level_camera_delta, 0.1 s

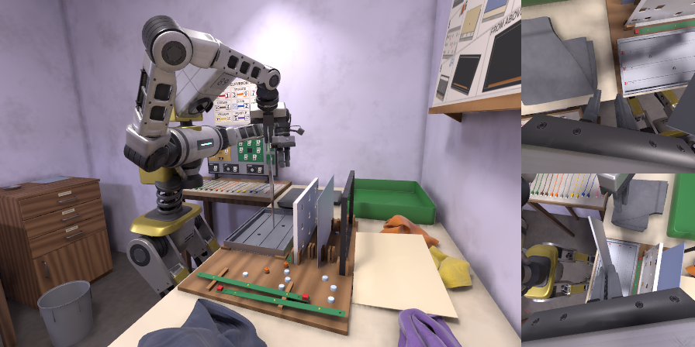R 24 56 868, 1 86 50, 100 -1 1, 2. L 98 183 1081, 4 99 -11, -70 -5 -71, 26. Base. Camera 401, -1 20 98, 100 4 0

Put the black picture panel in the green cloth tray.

R511512502500505501498 L491479492489513495499 B500500500
